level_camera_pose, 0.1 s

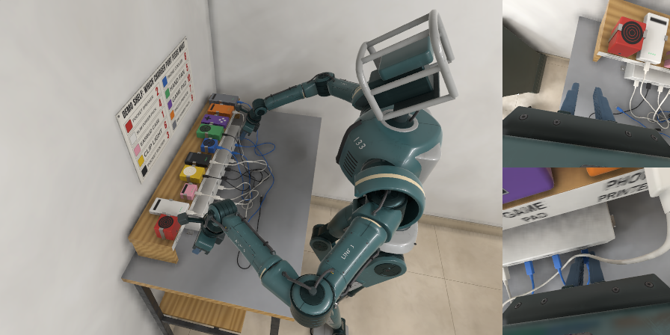R -55 1026 1240, -41 91 12, 25 -2 97, 11. L -167 855 524, -42 90 10, 23 0 97, 28. Base. Camera 1060, -1 71 71, 100 1 0
R486757560459591512525498597011 L458714381458590510523500597028 B500500500

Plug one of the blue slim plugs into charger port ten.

R484757560458590512525498597000
